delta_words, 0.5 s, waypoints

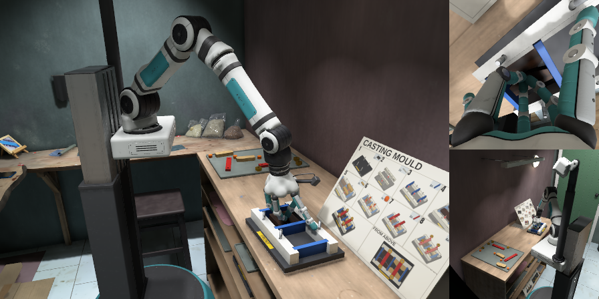R 167 529 893, 14 99 4, -94 14 -32, 1, tips 0 -7 143, 106 -34 135, 7 6 144, -6 6 144, -109 -35 133. Base. Camera 584, -1 33 94, 100 3 0

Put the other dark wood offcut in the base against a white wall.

R left 8 near 2 tipleft 1 open 13t500493504i506498494m502506503r498506503l496498496 B500501500
